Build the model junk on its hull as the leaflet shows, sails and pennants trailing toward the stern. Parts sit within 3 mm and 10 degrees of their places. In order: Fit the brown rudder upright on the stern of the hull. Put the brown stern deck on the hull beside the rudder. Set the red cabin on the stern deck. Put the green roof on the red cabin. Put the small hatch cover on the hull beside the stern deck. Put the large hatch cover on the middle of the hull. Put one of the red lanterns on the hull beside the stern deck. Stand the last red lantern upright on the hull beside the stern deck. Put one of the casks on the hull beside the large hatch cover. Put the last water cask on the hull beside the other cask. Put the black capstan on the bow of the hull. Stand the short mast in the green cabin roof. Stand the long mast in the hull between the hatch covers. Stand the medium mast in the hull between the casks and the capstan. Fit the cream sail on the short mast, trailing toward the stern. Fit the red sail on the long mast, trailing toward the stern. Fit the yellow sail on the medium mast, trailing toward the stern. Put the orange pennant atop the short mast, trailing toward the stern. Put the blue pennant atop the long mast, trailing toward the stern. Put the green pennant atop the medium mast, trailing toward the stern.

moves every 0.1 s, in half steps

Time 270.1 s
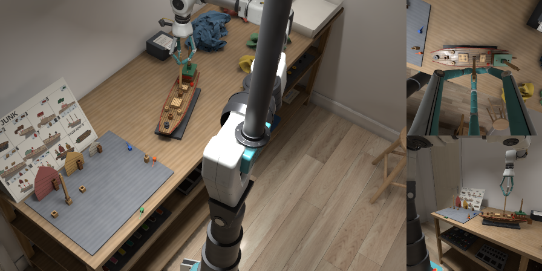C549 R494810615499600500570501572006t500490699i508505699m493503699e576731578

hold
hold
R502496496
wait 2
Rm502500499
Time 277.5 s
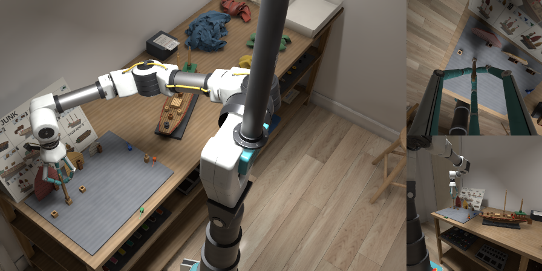C549 R392839484500600500559500581009t500489699i510505700m492505700e471753525

Rt500502499i495498498m505497498
Rt500504498i491495496m509495496
hold
R502498496m508497497
Ri493496497m508498497
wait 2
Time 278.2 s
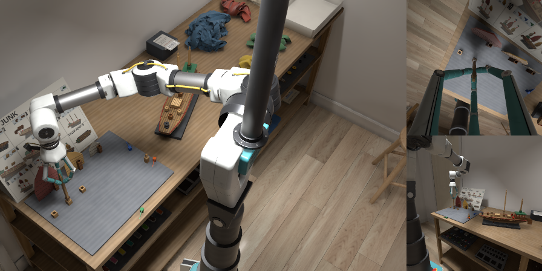C549 R393839484500600500559500581007t500490699i510505699m493503699e471753525

hold
hold
R503498499
hold
hold
Rm508499498
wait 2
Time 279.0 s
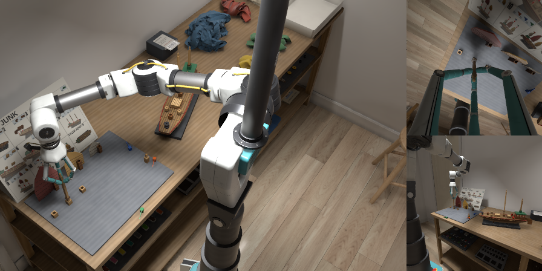C549 R393839484500600500559500581007t500490699i510505699m493504700e471753526

R502474496
R501446498
R505416503
R514400512
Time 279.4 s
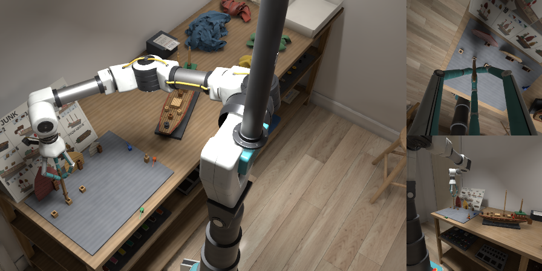C549 R393833485500600500559500581007t500490699i510505699m493504700e471749527

R538406535501496498500
R560420559501492498500
R584440586501490498500
R599452602500488500500t500504499i493494498m502497499
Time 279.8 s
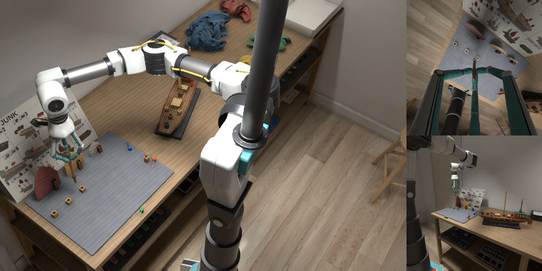C549 R403818496500600500555500583005t500490699i509505699m496505699e477743540

R608460609500488500500
R611462613501488498500
R611464613499488497500
R611466613499488497500
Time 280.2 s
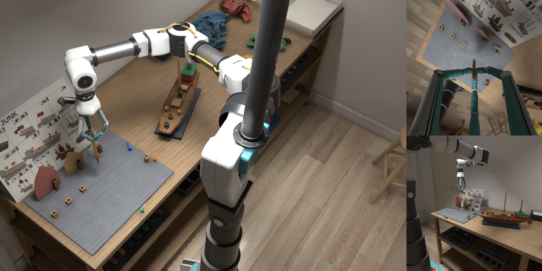C549 R419812513499600500550500587005t500489699i508505699m495504699e496740560

R614470612499486497500
R613474614501486498500
R613478614502486496500t500503499i496495498m500498500
R613480614502488496500
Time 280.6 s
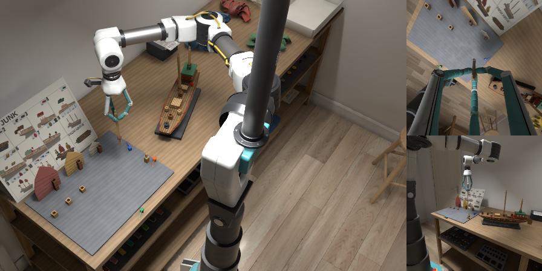C549 R438808533499600500543500590005t500489699i508505699m495504699e518737573

R615484614501488498500t500504499
R615488614501488498500t500505498
R615492614501488498500
R613494614501488498500
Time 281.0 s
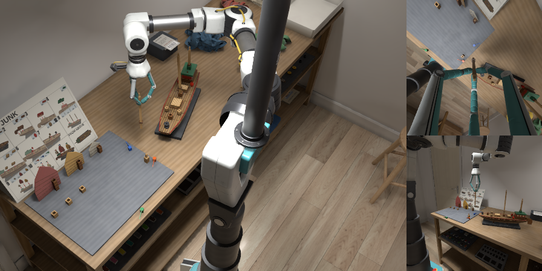C549 R460806556500600500535500594005t500489699i509505699m494503700e542735579

R607496611501488498500
R603498606501488498500
R598502599501488498500
R589508590501490498500
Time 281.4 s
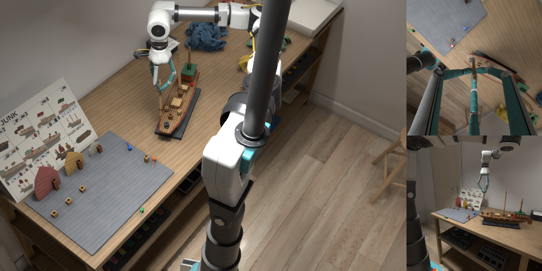C549 R477807574500600500529500596005t500489699i509505699m494503700e564733580

R566522565t500504499i495494497m501499499
R538536535501496498500
R516532513m501498499
hold
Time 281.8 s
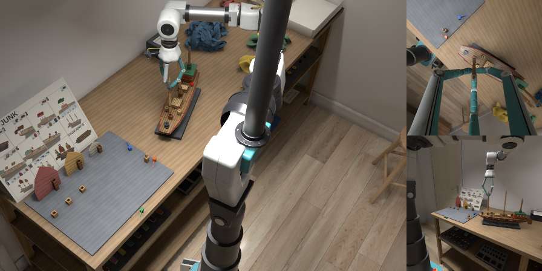C549 R484811581501600500526499596005t500489699i508505699m494503699e572732579

hold
Rm502499499
hold
Rt500505498
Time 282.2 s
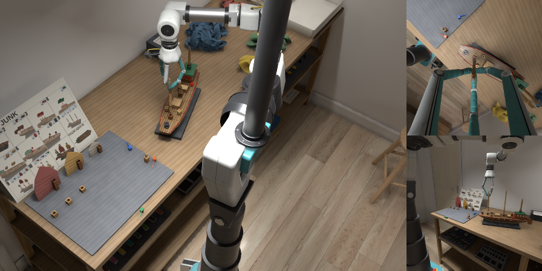C549 R484812581501600501526499596005t500489699i508505699m494502699e572733579

hold
R500498496499500502500
hold
hold
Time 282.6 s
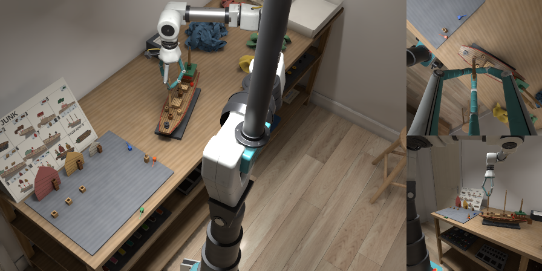C549 R484812581500600500526500596005t500489699i509505699m494503699e572733579

hold
R502498496500512500500
R502500496502522501500
R502502496502530501500
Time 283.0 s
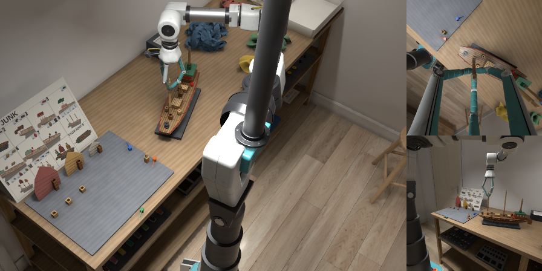C549 R484812581500600500531500595005t500489699i509505699m494503699e573733579

R502504496502532501500
R502504496500534500500
R502504496499534502500
R502504496499534502500
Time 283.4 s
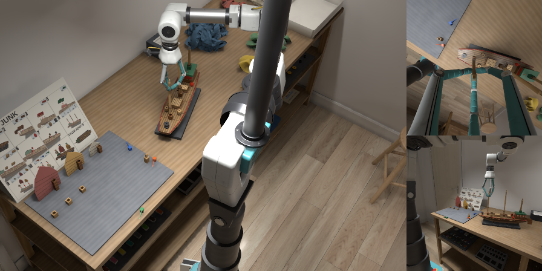C549 R484814581500600500551500586005t500489699i509505699m494503699e573733579

R505504496501534503500
R505504496502534501500
R502504496502532501500
R502502496500522500500
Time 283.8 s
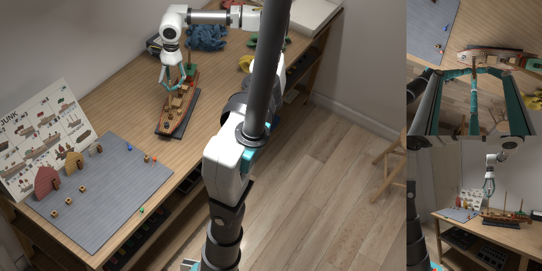C549 R485815581499600501567500574005t500489699i509505699m494503699e574733578

R500500496500512500500
hold
hold
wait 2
R502502496
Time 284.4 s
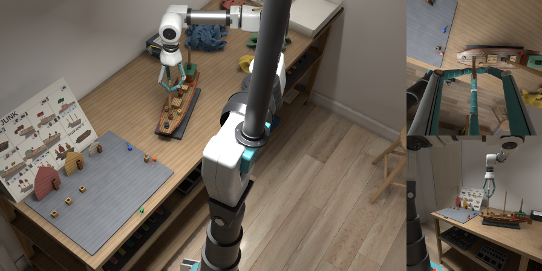C549 R485815581499600501569500572005t500489699i509505699m494503699e574733578

R502506496
R502510496
R502512496
R500512496
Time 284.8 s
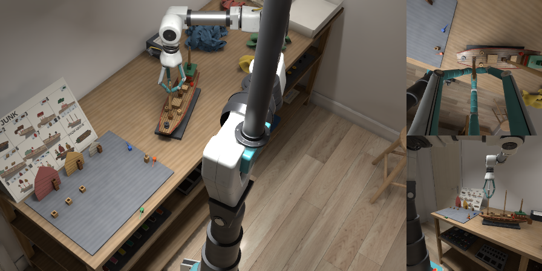C549 R485817581499600501569500572005t500489699i509505699m494503699e573734578

R500512496
R499512497
R501512498
R501512498
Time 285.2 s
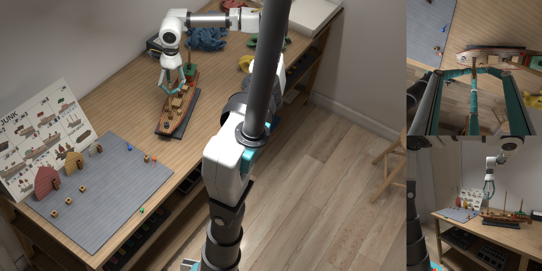C549 R485819581499600501569500572005t500489699i509505699m494503699e573734578

R502512496
R500512496
R500508496
hold
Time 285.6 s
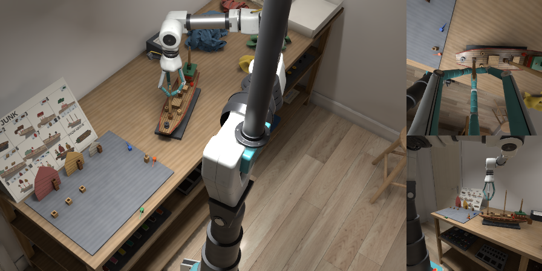C549 R485822581499600501569500572005t500489699i508505699m494503699e573735578

R502500496
hold
R502500496500502500500
hold
hold
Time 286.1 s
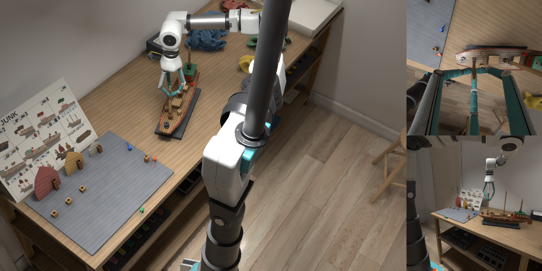C549 R485822580499600501570500572005t500489699i509505699m494503699e573735578

R501498498t500503499i496496498m501499499
R502496496t500501500i499499500m500499500
Rt500499500i501500500m499500500e502490501
Rt500499500i501501500m499501500
Rt500498500i502501500m498502500
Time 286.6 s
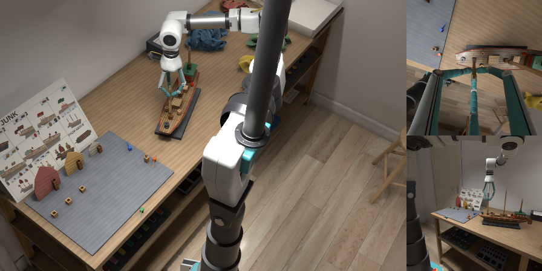C549 R485822580499600501570500572008t500487699i510506699m493503699e573734578

Rt500498500m498502500
hold
Ri501501500m495503500
R499484497i501501500
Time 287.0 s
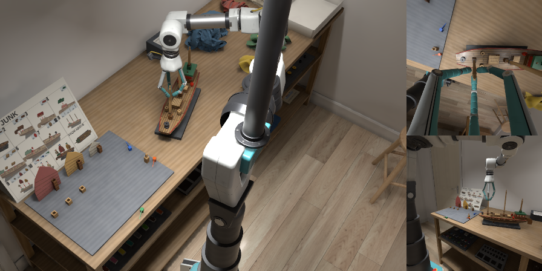C549 R485822580499600501570500572012t500486699i511507699m491505699e573734578

R499458497i501501500
R499428497
R498404495i501500500
R479414485500488500500
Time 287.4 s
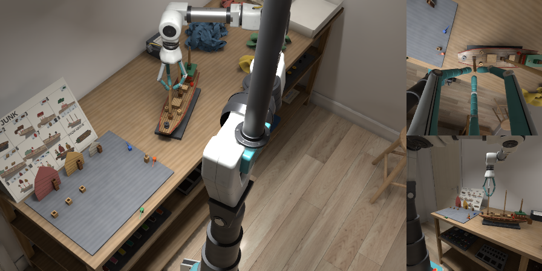C549 R484810580499600501570500572016t500486699i513507699m487507699e574732578

R446450470500466500500
R411494455501446498500t500495500i504502500m496503500
R387524445501434498500
R378538440501428498500i503502500
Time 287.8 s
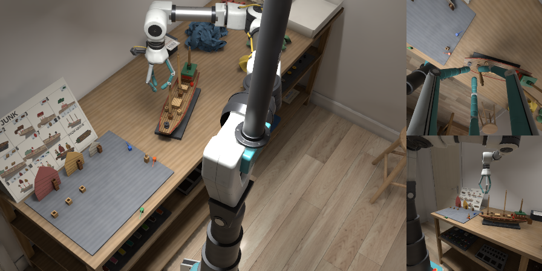C549 R472808575499600501550500587024t500482699i516509699m484509699e561733580

R377546437501426498500
R377550437500426500500
R379556438500426500500
R381560442500426500500
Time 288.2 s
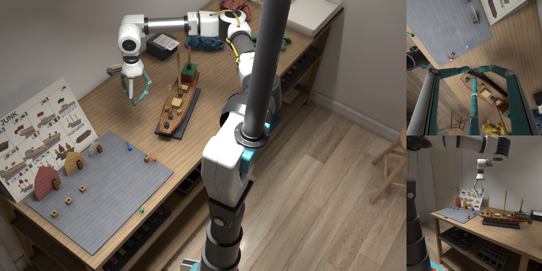C549 R449818564501600500503500600026t500481699i517510699m483510699e538739578

R388564443500426500500
R389566444499426502500
R393572446499426502500
R393576446499426502500
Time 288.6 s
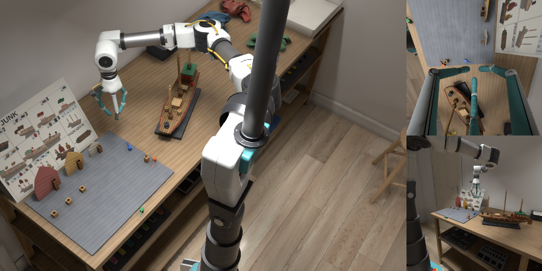C549 R429830555501600499460501592026t500481699i517510699m483510699e518745572

R393578446502426501500
R397576447502428501500
R404572451502428501500
R422568460499440502500
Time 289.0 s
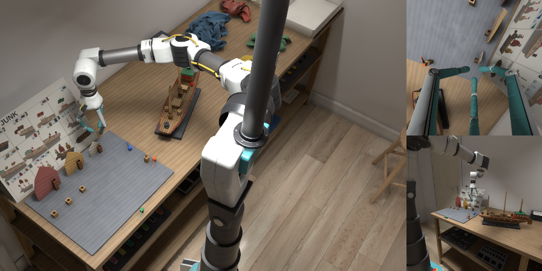C549 R412844547502600500426502567026t500481699i517510699m483510699e499751560

R447564471
R472550484501484503500
hold
R497510496
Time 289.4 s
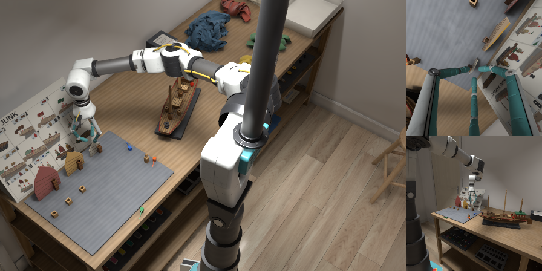C549 R407852544502600500419502559026t500481699i517510699m483510699e492756552

hold
hold
hold
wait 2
R503512499501500503500
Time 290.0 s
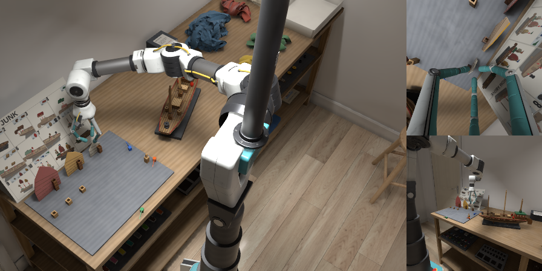C549 R407852544501600500419501559026t500481699i517510699m483510699e492756552

R503528499503500504500
R504542500
R504546497
R502546496
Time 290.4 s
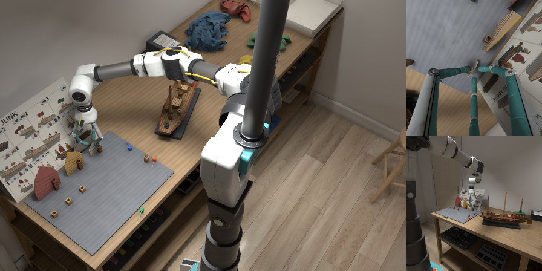C549 R407858544500600501419499559026t500481699i517510699m483510699e492759551

R502540496
R502526496
hold
hold
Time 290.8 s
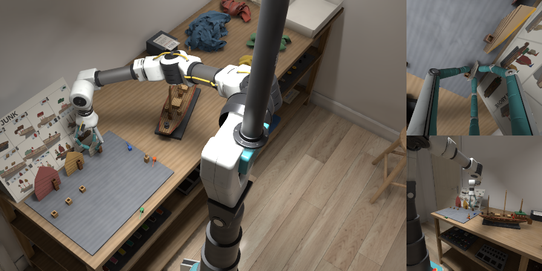C549 R407864544500600501419499559026t500481699i517510699m483510699e492761549

Rt500501500i498499500m501499500
Rt500503500i496498500m503498500
Ri496498500
R501496498t500503500i496498500m503498500
Rt500503500i496497500m503498500
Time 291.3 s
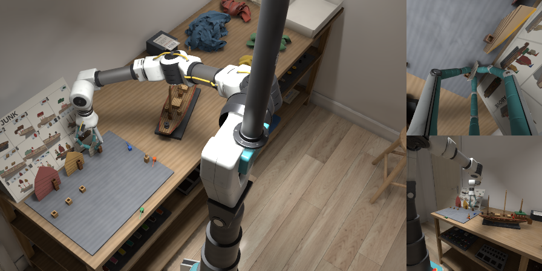C549 R407864544500600501419499559018t500484699i512507699m486508699e492761549

Rt500503500i496497500m503498500
Rt500503501i496498500m503498501
Rt500503501i496498500m503498501
Rt500504500i496498500m504498500
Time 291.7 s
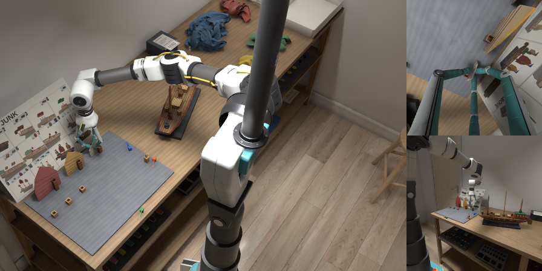C549 R407864544500600501419499559007t500489700i507504699m491505700e492761549

Rt500505500i496498500m505497500
Rt500505500i496498500m505497500
Rt500499500i500499500m505497500
Rt500504498i495497497m505497497
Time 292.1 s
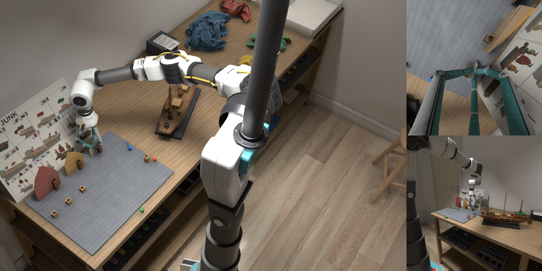C549 R407864544500600501419499559002t500490700i505503700m495503701e492761549

Rt500507497i492495496m507495496
hold
hold
R502472496t500510497i488493495m511493495
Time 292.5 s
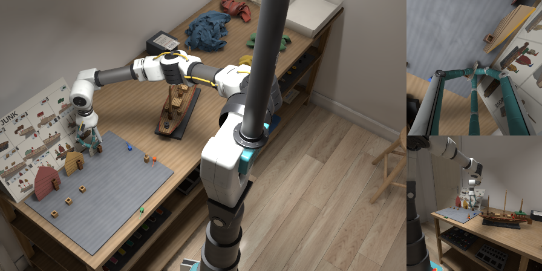C549 R407864544500600501419499559000t500491699i504503699m495503699e492761549

R503446499t500511496i486492494m513492494
R508418506500504500500t500511496
R519408516500512500500
R537412537500530500500
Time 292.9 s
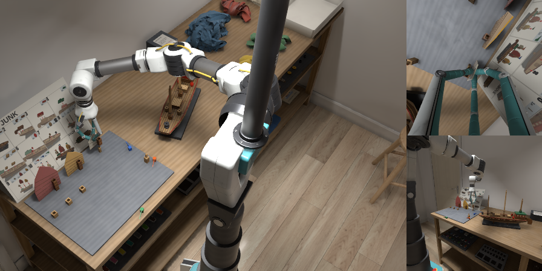C549 R408851546499600501421499562000t500492699i504503699m495503699e494756554

R560426559500548500500
R575434577498562499500
R584436586498570499500
R585436588498572499500
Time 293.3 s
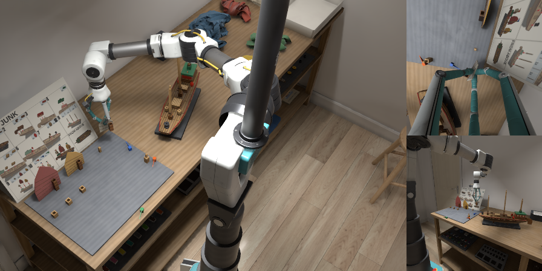C549 R421840559499600501448499585000t500492699i504503699m495503699e507750565

R587436589500572500500
R588436587500570500500
R587436589500570500500
R585438588498570499500
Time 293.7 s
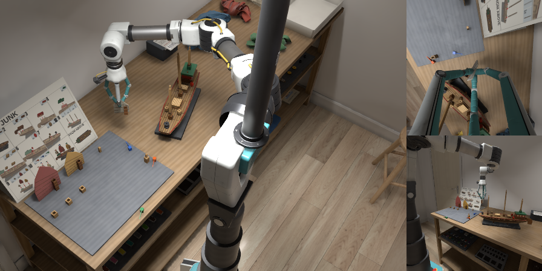C549 R435830575499600501487499599000t500492699i504503699m495503699e523745573

R585440588499572497500
R585440588499572497500e578466524
R587442589500572500500
R590446588500570500500
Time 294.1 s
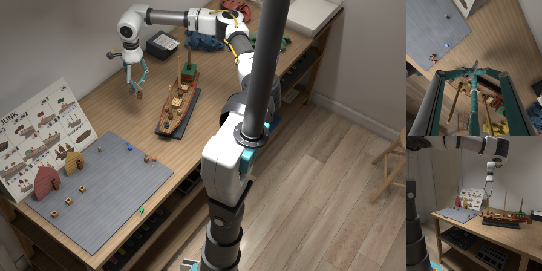C549 R450820591500600500529500596000t500492699i504503699m495503699e537739578

R589446590500570500500
R590448593501570498500
R591448594501570498500
R591450594501570498500
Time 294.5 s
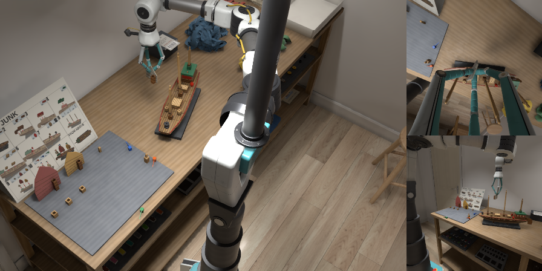C549 R465812607500600500565500576000t500492699i504503699m495503699e549735580

R591452594500572500500
R591456594500572500500
R592458596501572498500
R592458596501570498500
